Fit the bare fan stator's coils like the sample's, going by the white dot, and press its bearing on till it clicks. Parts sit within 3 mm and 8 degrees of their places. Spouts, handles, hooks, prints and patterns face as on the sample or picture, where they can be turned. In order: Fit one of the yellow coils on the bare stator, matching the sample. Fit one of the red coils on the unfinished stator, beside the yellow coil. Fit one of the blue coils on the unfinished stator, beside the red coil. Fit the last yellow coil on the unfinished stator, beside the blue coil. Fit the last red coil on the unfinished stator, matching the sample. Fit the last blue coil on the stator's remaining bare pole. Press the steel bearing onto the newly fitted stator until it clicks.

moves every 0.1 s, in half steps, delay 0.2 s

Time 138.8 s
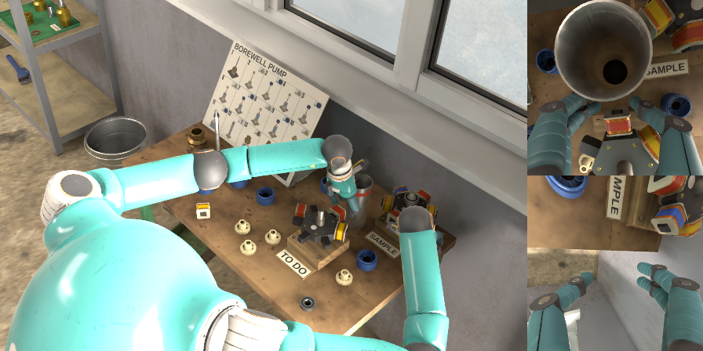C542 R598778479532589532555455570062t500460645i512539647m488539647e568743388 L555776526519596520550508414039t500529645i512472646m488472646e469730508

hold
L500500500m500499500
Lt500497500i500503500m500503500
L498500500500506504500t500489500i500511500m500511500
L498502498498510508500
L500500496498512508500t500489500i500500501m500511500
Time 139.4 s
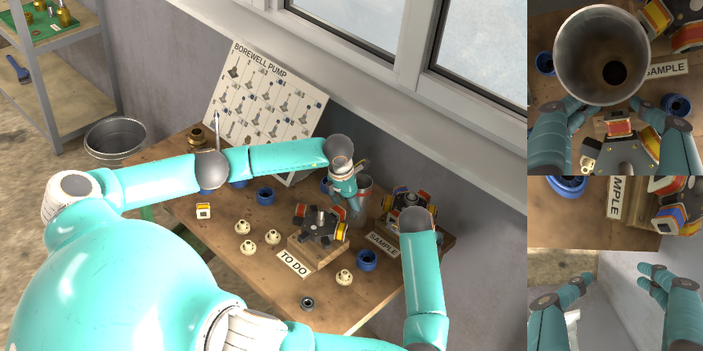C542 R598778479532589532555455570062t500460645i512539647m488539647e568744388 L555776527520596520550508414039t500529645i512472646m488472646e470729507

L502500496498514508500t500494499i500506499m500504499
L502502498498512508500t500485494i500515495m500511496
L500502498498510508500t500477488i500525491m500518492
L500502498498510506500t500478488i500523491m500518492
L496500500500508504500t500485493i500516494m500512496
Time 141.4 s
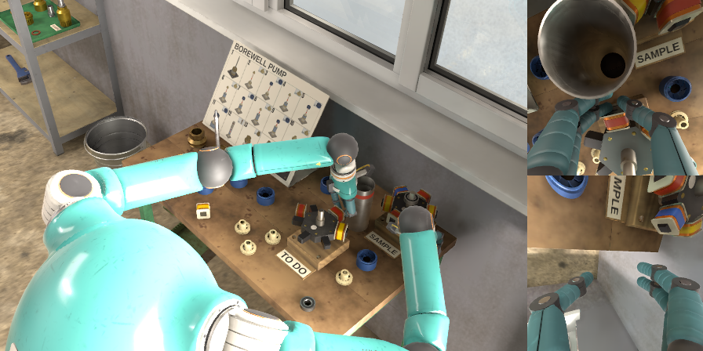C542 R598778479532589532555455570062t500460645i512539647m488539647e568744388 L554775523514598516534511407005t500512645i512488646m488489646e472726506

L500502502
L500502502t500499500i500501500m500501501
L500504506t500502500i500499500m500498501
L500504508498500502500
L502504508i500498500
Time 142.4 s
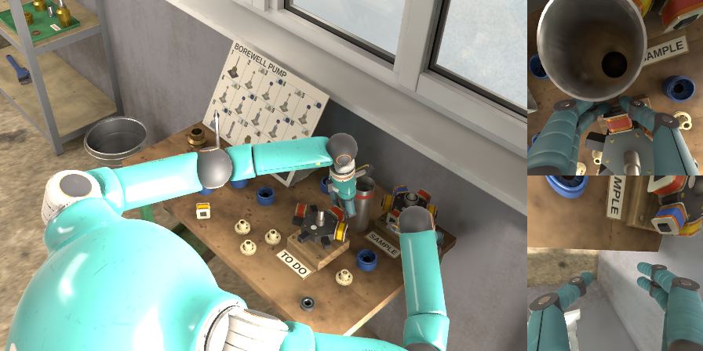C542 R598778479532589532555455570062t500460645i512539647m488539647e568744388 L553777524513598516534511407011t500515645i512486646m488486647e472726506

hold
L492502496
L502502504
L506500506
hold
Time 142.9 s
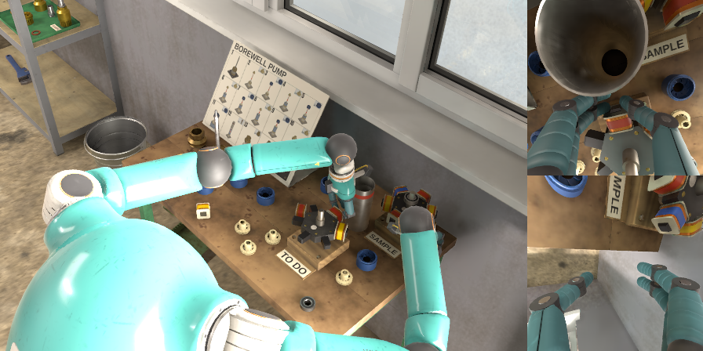C542 R598778479532589532555455570062t500460645i512539647m488539647e568744388 L553777524512598515535510407012t500515646i512486646m488486646e471727507

L502500504
hold
hold
L502492504500500498500t500508499i500491500m500492500
L501480510500500496500t500516499i500483500m500483500
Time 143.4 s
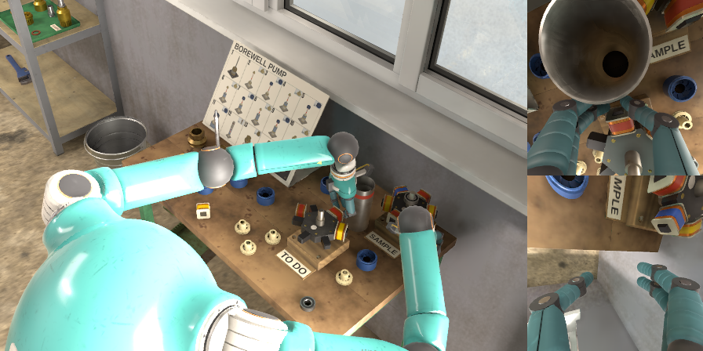C542 R598778479532589532555455570062t500460645i512539647m488539647e568744388 L553777525511598515534510407013t500516646i512486646m488486646e473725505

L489466523500500492500t500523500i500476500m500476500
L472456534499500488500
L446452543499500486500
L424456546499500484500e410534579
L410466547499500484500e398540571
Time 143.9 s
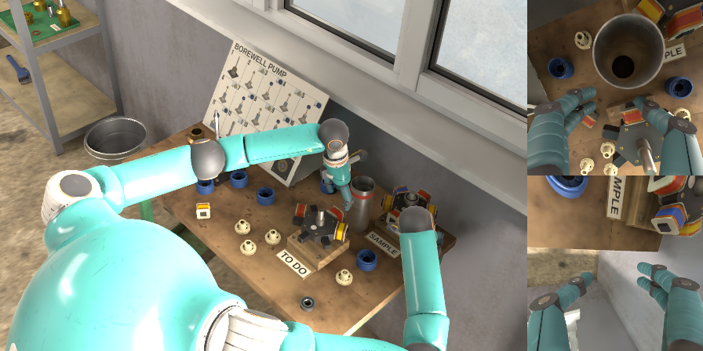C542 R598778479532589532555455570062t500460645i512539647m488539647e568744388 L550768530519597515535508407056t500538646i512464646m488464647e468725512

L404476543499500484500e393538562
L402484541499500486500e391534552
L400494539497500488500e390532542
L400498537497500490500e390528532
L400504535499500490500e389524522
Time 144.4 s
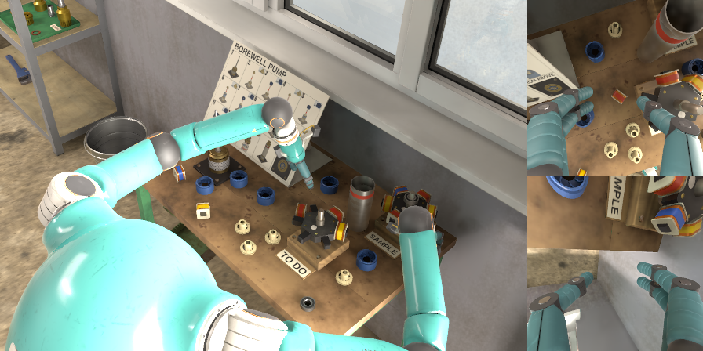C542 R598778479532589532555455570062t500460645i512539647m488539647e568743388 L525761542532593515536502407061t500540646i512461646m488461646e440735531

L400508535500500492500e389520514
L400512535498500492500e390516506
L400514535498498494500
L400516535
L402520535500500498500
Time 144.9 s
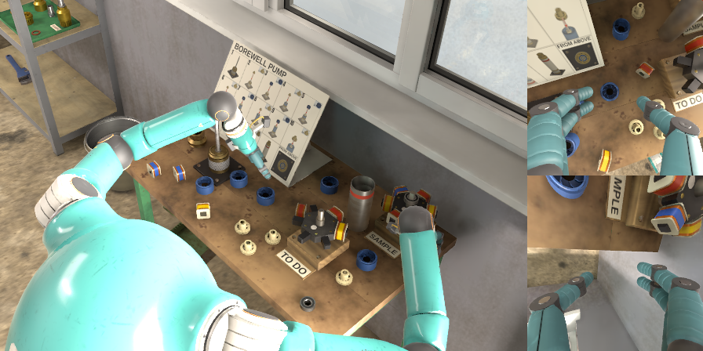C542 R598778479532589532555455570062t500460645i512539647m488539647e568744388 L498763552541590514536498407061t500540646i512461646m488461646e409741537

L404520535
L402522537498498500500e409496479
L402524537498498502500e417494474
L404526539500498504500e423488474
L406526541500498504500e431484474
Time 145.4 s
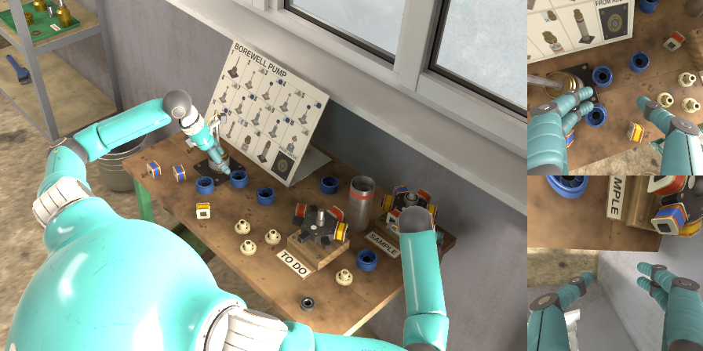C542 R598778479532589532555455570062t500460645i512539647m488539647e568744388 L471768562541590514537497407061t500540646i512461646m488461646e381741533

L408530541500498506500e439486473
L412530541500498506500e449486475
L424532536500498506500e463492480
L440530531500498506500
L461526522
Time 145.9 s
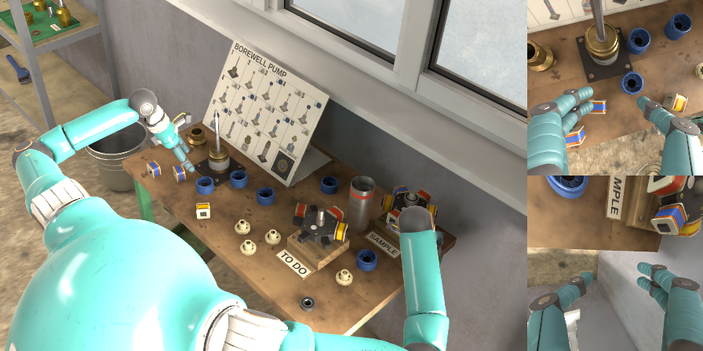C542 R598778479532589532555455570062t500460645i512539647m488539647e568743388 L446776573537592515538499408061t500540646i512461646m488461646e363737526

L479518513500500502500
L492510504
L498504500
hold
hold
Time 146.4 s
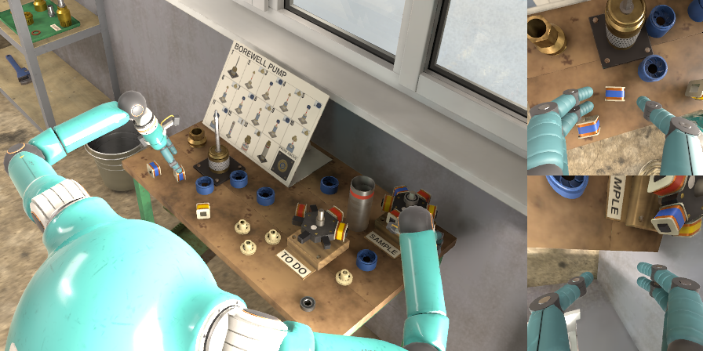C542 R598778479532589532555455570062t500460645i512539647m488539647e568744388 L438781578535593515539500408061t500540646i512461646m488461646e359737524

hold
hold
L502500500
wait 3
L506518502t500491500i500508500m500508500
L510536503500498502500t500488500i500512500m500512500
L510546503t500488500i500512500m500512500
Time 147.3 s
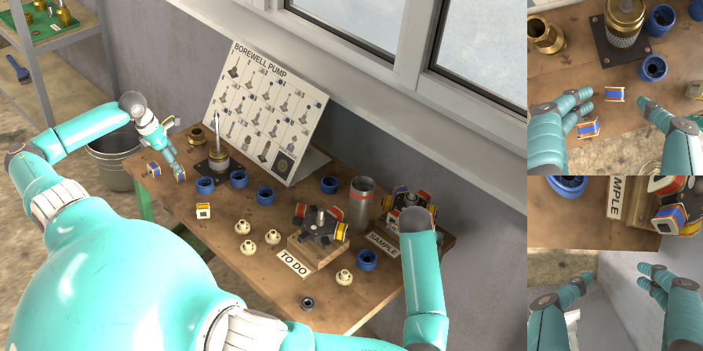C542 R598778479532589532555455570062t500460645i512539647m488539647e568744388 L439781578535593515539500408061t500540646i512461646m488461646e359737524

L508544504t500487499i500512500m500512500
L504532502t500494500i500510500m500510500
L502516500500498500500t500494500i500505500m500505500
L500508500t500494498i500503499m500503499
Lt500483494i500510497m500510497
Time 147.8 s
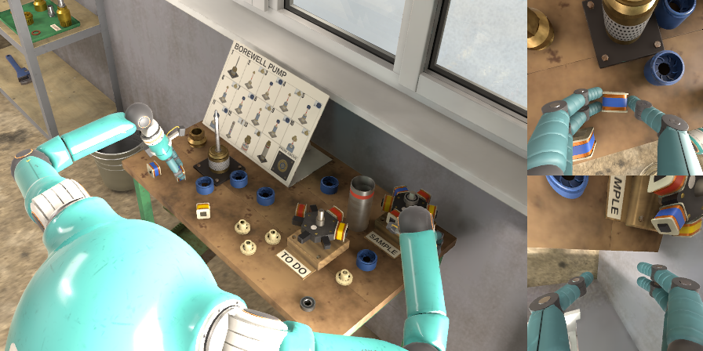C542 R598778479532589532555455570062t500460645i512539647m488539647e568744388 L441791579534593515539501408032t500525646i512475647m488475647e362742524

Lt500474489i500518494m500518494
Lt500474489i500519493m500519493
Lt500474489i500520493m500521493
L502496498498498502500
L508484496498494502500i500520493
L523466489496486502500
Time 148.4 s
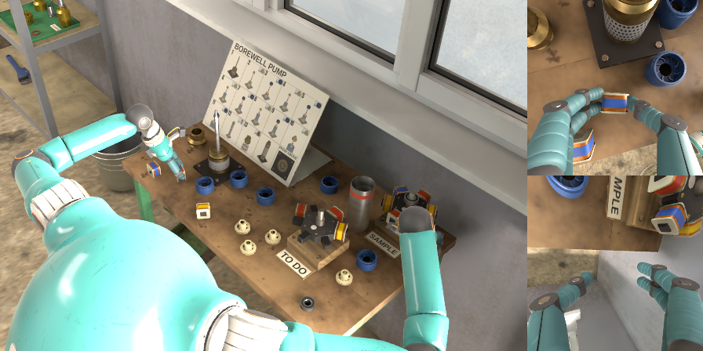C542 R598778479532589532555455570062t500460645i512539647m488539647e568744388 L441791578534593515540501409029t500523645i512476646m488476646e362742524

L539450480496478504500
L558446469496472506500e546498528
L574448462496468506500e566506533
L586454459496464506500e582510534
L588460459496464506500e594508531
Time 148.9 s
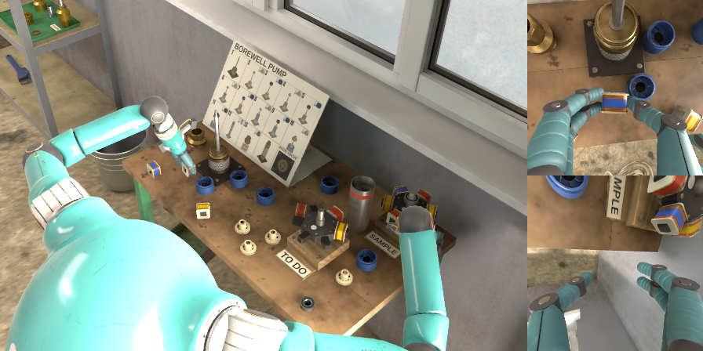C542 R598778479532589532555455570062t500460645i512539647m488539647e568744388 L451781573527595518557499418029t500523645i512476646m488476646e368741528

L590470457496464504500e601512525
L590478457498462504500e601500523
L592486457498462504500e595478525
L592488459500464502500e593462523
L590494459500464502500e597466513
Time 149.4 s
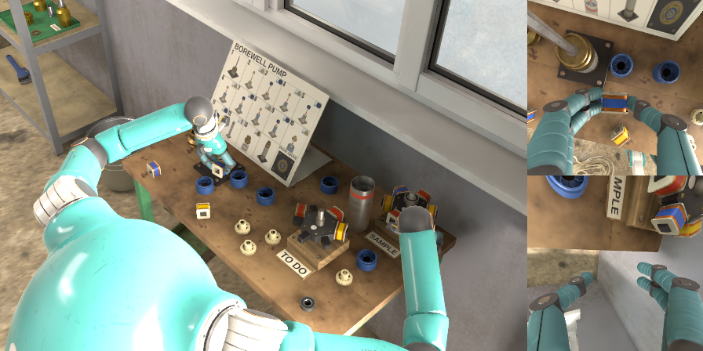C542 R598778479532589532555455570062t500460645i512539647m488539647e568743388 L475772561516596523581501442029t500523645i512476646m488476646e393742535

L592498457502462500500e600468505
L592504457502462500500e602466499
L592508457504462500500e606468490
L592510457504464500500e607476478
L592512455504464500500
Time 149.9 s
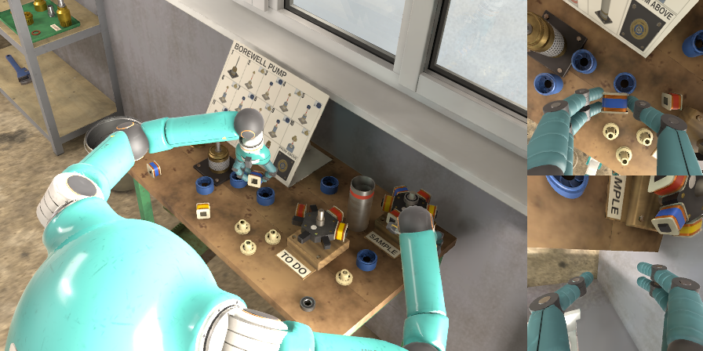C542 R598778479532589532555455570062t500460645i512539647m488539647e568743388 L499772550506596529596502474029t500523645i512476646m488476646e420733538

L594512455506464498500
L592514455508464498500
L580510460508470498500
L566508464506476496500
L545504474504484496500
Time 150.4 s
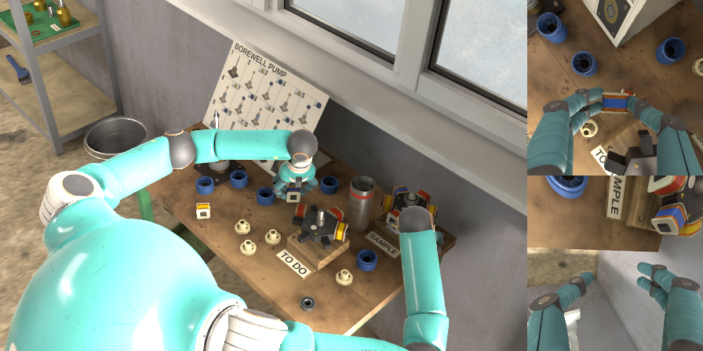C542 R598778479532589532555455570062t500460645i512539647m488539647e568743388 L524776538496594534600501507029t500523645i512476646m488476646e450730527

L527502485502490498500
L512500493
L504500498
hold
hold
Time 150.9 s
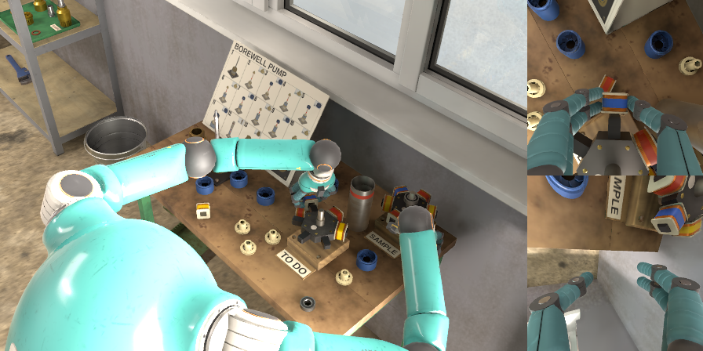C542 R598778479532589532555455570062t500460645i512539647m488539647e568743388 L533776533494593536598499518029t500523645i512476646m488476646e462728517

L500498498502498500500
L502498494504496500500
L503498488
L503498486
L503500484
L503500484
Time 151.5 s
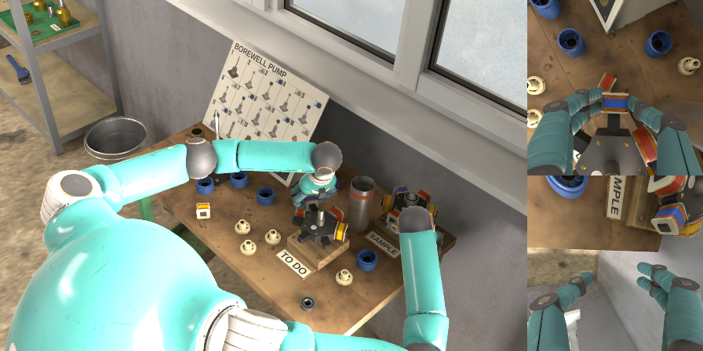C542 R598778479532589532555455570062t500460645i512539647m488539647e568743388 L533776531494593537598499520029t500523645i512476646m488476646e463728516

L503500484e510490497
L505500480500500502500e508488496
L505500476e508494494
L505500476
hold
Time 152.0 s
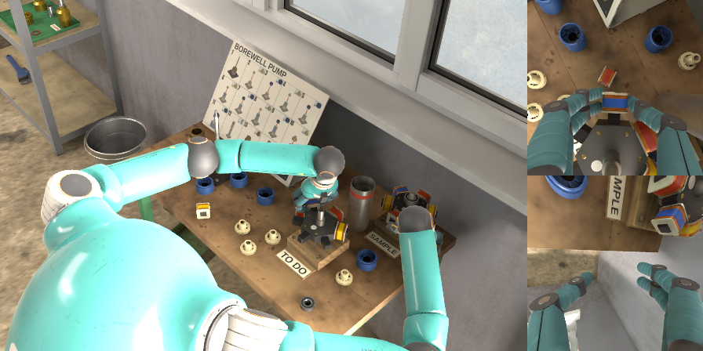C542 R598778479532589532555455570062t500460645i512539647m488539647e568744388 L534776528493592538598499520029t500523645i512476646m488476646e464727515

L501500490
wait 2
L502502496t500480492i500515495m500515495
L500502500t500493498i500505499m500505499
L500500502t500501500i500499500m500499500
L500500504498502500500t500502500i500498500m500498500
L499500512494508500500t500503500i500497500m500497500
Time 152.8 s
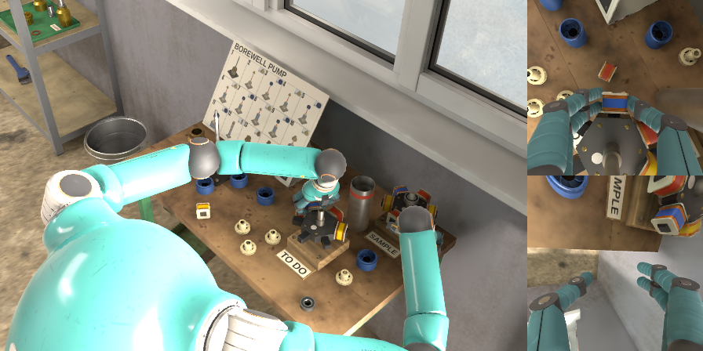C542 R598778479532589532555455570062t500460645i512539647m488539647e568744388 L534776526493592538598499520031t500524645i512476646m488476646e465727514

L495500522492514502500t500503500m500497500
L493500526490518505500
L495500524488518505500t500503500m500499500
L497500524488518505500i500499500
L497498524490516505500
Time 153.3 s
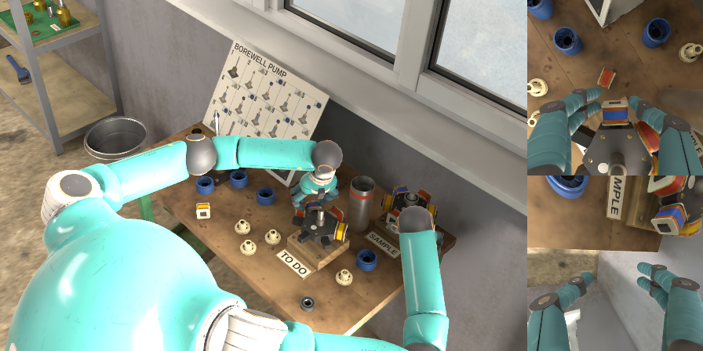C542 R598778479532589532555455570062t500460645i512539647m488539647e568744388 L533776530494595532600503509038t500528645i512472646m488472647e463726517

L497498514494510502500
L498500504
hold
hold
L500500500498504500500t500496500i500504500m500504500
L502500498494510502500t500488500i500511500m500512500
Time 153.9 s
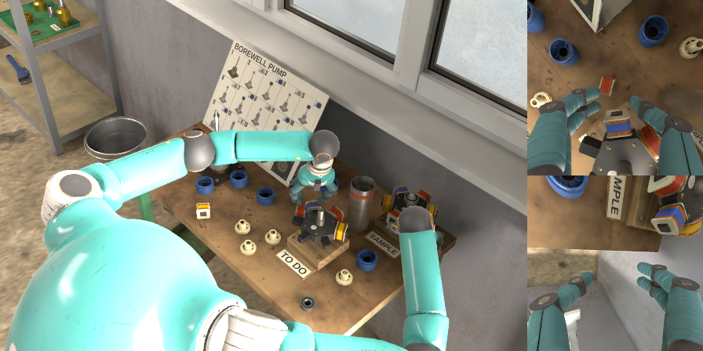C542 R598778479532589532555455570062t500460645i512539647m488539647e568744388 L533776534495596527600506500040t500530645i512472646m488472647e462725519

L502502498492514504500i500511500m500512500
L502502498492514502500m500508500
L500502498492512502500t500493498i500506499m500506499
L500500498492510502500t500497500i500502500m500503500
L502500498494508502500t500494498i500504499m500505498
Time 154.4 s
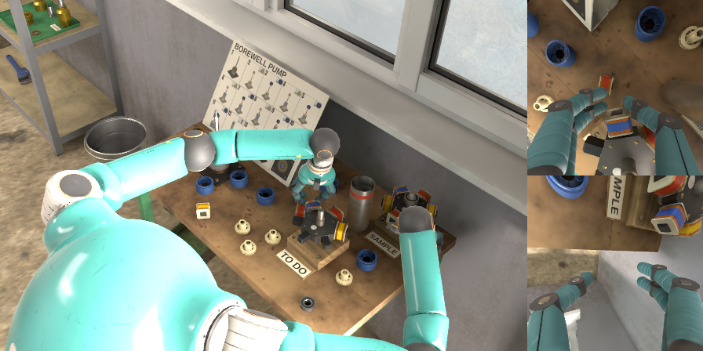C542 R598778479532589532555455570062t500460645i512539647m488539647e568744388 L533776534495597523599507490019t500519645i512482646m488482647e462724518

L502502496496508502500t500486494i500511496m500511496
L503502490t500480491i500516494m500516494
L503500484t500486494i500511496m500511496
L501500478t500508504i500494503m500492503
L501500472t500512506i500490505m500488505
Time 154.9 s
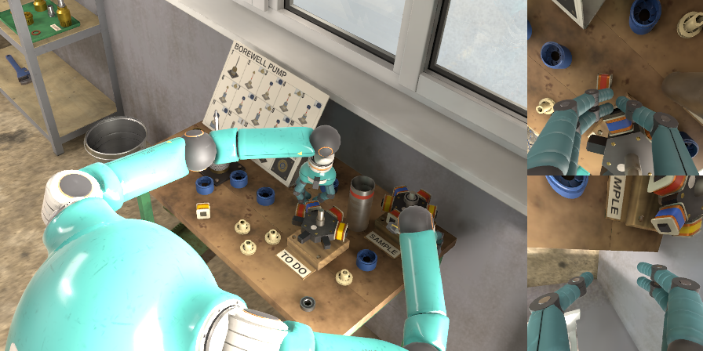C542 R598778479532589532555455570062t500460645i512539647m488539647e568744388 L534777533495598519598509483000t500508642i512492643m488493643e463724518

L501500472498502500500t500513505m500487505
L503502478t500510503m500491503
L503502482m500496501
L503502484m500502499
L502502494t500506502m500504499
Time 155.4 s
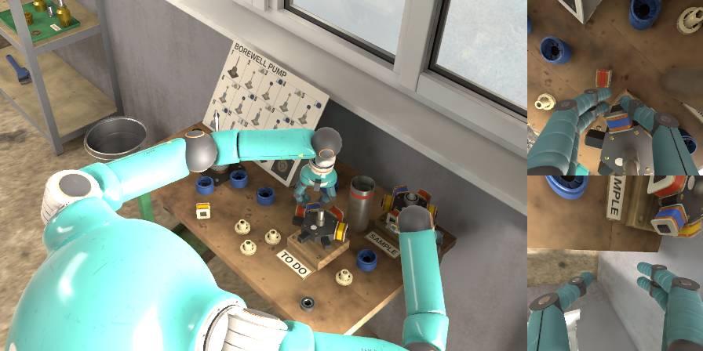C542 R597778479532589532555455570062t500460645i512539647m488539647e568744388 L534776531494598519598509484013t500515646i512487647m488483648e463724517

L500502504
L498502506t500504501
L498500504t500501500
Lt500497499
Lt500495499
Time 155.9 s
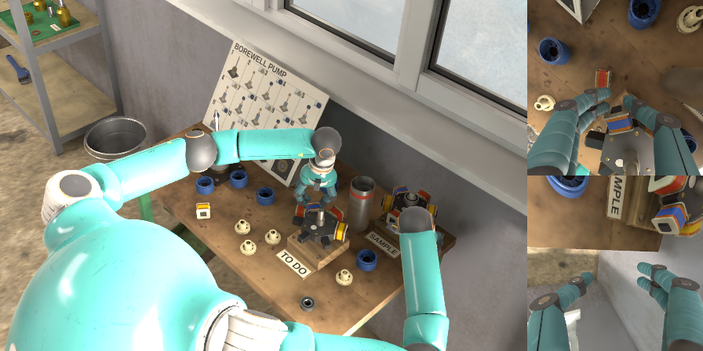C542 R598778479532589532555455570062t500460645i512539647m488539647e568744388 L534777531494598518598509483018t500521647i512486647m488485647e463724517

Lt500495499
Lt500497499
L496498502t500507499i500491500m500492500
L490492507502498500500t500518499i500483500m500484500
L474488509504498498500t500526499i500476500m500476500
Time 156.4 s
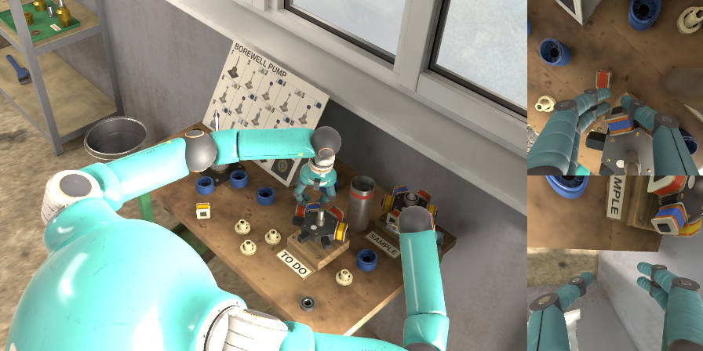C542 R598778479532589532555455570062t500460645i512539647m488539647e568744388 L534777532494598518598509483013t500516646i512486647m488485647e463724518

L455486512506496496500t500518500
L431486514510494493500t500509500
L410490509512492493500e411502559
L400496503514490493500e403486557
L396502497514490495500e404480549
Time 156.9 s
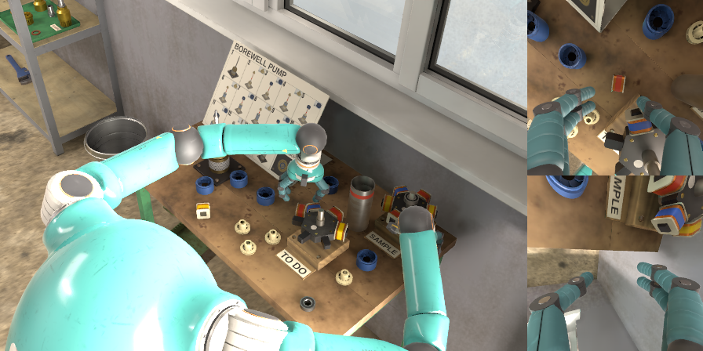C542 R598778479532589532555455570062t500460645i512539647m488539647e568744388 L524773534497597523599506486060t500540646i512463647m488462647e452725526

L395510492514490495500
L397512489514488495500e415490529
L397516489514488497500e421482522
L399520489514488499500e427488516
L400522493514490499500
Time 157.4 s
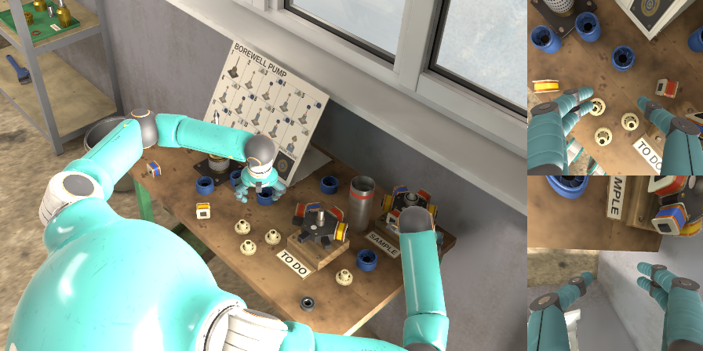C542 R598778479532589532555455570062t500460645i512539647m488539647e568743388 L497774534501593536600501496062t500540646i512461647m488461647e427723539

L400522497512490499500
L408520503510490501500
L422514506508492502500
L444510509506494502500
L464506508
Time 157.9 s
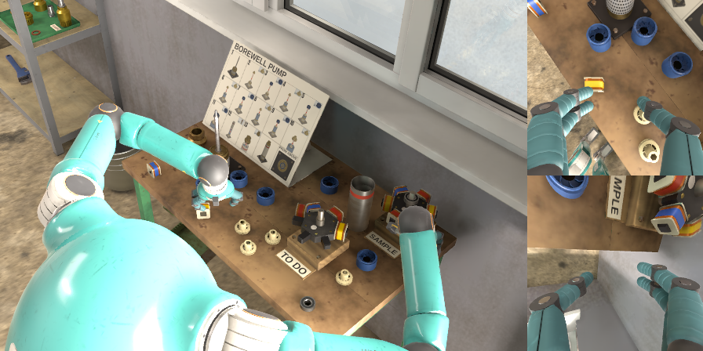C542 R598778479532589532555455570062t500460645i512539647m488539647e568743388 L470780533498588547600499506062t500540646i512461647m488461647e406721542

L480502505
hold
hold
hold
L504520506502498500500t500492500i500508500m500508500
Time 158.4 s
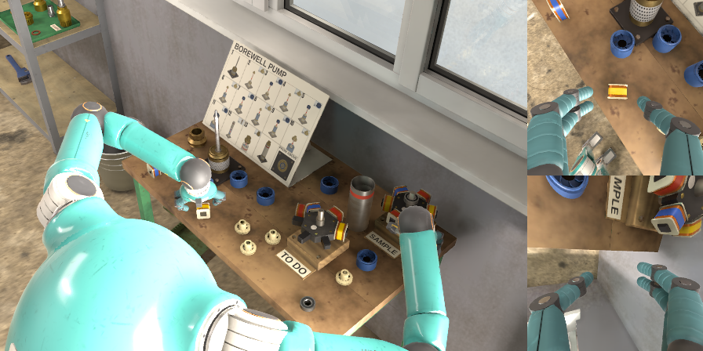C542 R598778479532589532555455570062t500460645i512539647m488539647e568743388 L460781535496587549600499508062t500540646i512461647m488461647e398720542

L507538512502496500500t500488500i500512500m500512500
L507548514t500488500i500512500m500512500
L505544512502498498500t500488500i500512500m500513500
L502532506t500496499i500503499m500503499
L500518502t500487496i500510497m500510497
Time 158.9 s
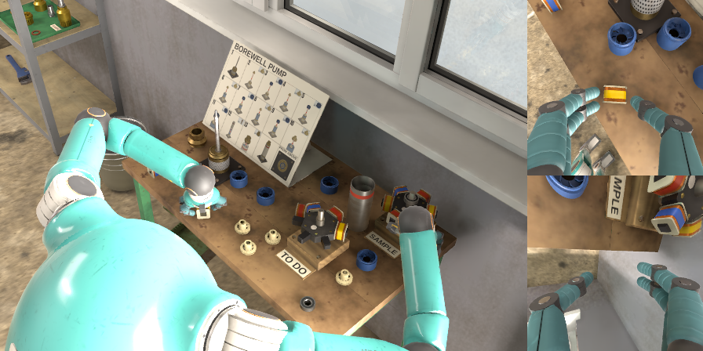C542 R598778479532589532555455570062t500460645i512539647m488539647e568743388 L462789538495586550599499510040t500529646i512472647m488471647e399724541

Lt500479492i500516495m500515495
L500502500t500473489i500521493m500520493
Lt500476489i500522492
Lt500475489i500524492m500519494
L502500500t500475489
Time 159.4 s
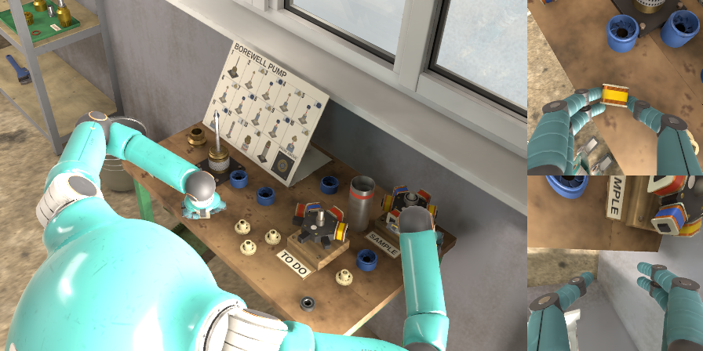C542 R598778479532589532555455570062t500460645i512539647m488539647e568743388 L462792538496586551599499511027t500522644i512476646m488478645e399727541

L510498503496506502500m500520493
L520494507494514502500
L533488512490522503500
L541484514488530505500t500477490i500523492m500519493
L545482514488534505500
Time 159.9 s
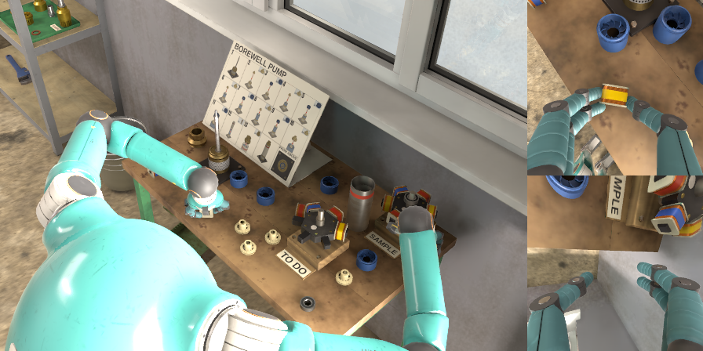C542 R598778479532589532555455570062t500460645i512539647m488539647e568743388 L465792539498588548600501504027t500522644i512476646m488479646e400726541

L545482510488536505500
L542480508488536503500e510474505
L542482506488536501500
L540484504490536501500
L540484500492538500500t500478491i500522492m500518493
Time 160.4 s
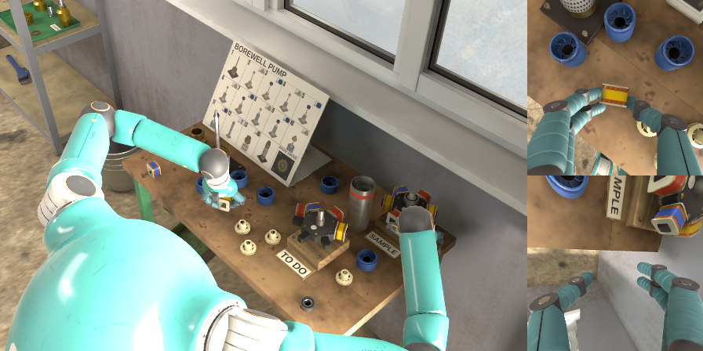C542 R598778479532589532555455570062t500460645i512539647m488539647e568744388 L477787541508592537596504472027t500522644i512476646m488479646e403720542

L538484494492538500500
L538484490492536498500
L535486488494536498500
L533488486494538498500
L531488482496538496500
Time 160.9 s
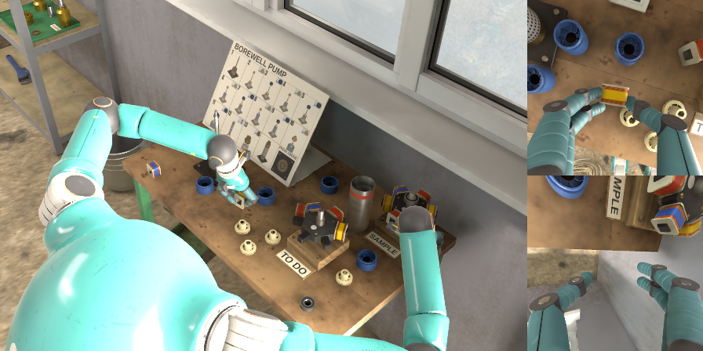C542 R598778479532589532555455570062t500460645i512539647m488539647e568744388 L488783540518595526580501441027t500522644i512476646m488479646e405717542

L529490480496538496500
L527490479498538496500
L527490477498536494500
L527492475498536494500
L527494477500536494500
